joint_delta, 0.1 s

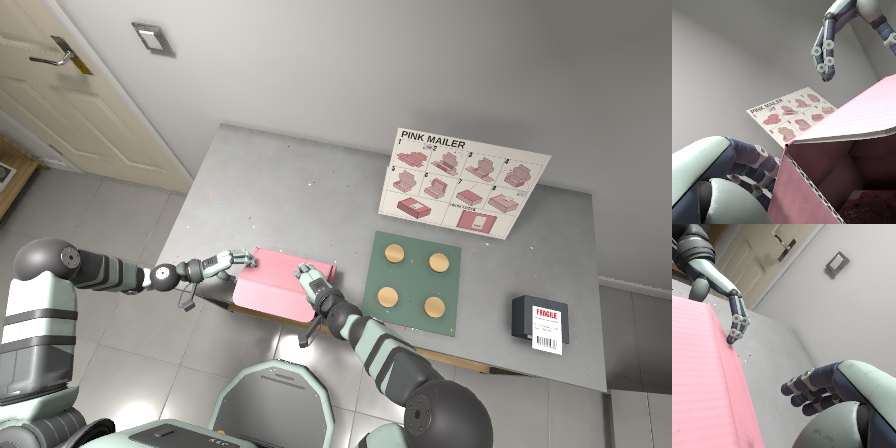R joints 139 26 13 128 -14 11 -52, 448 -92 1010, 3 22 -98, 74 65 17, 81, tips 12 -8 104, 18 85 105, 3 86 105, -11 87 102. L joints 101 26 2 103 -68 7 -66, 470 92 927, 11 -67 -73, -70 47 -53, 47, tips 12 -10 104, 18 -70 105, 4 -68 105, -10 -65 102. Torso joints 786. Base. Camera 301 -204 1819, 38 10 -92, 24 -97 0

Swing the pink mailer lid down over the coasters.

R497362587496581552643500t500500500i500501500m500500500r500500500 L499500500501500501499499t501500500i499501500m500501500r500500500 B500500500
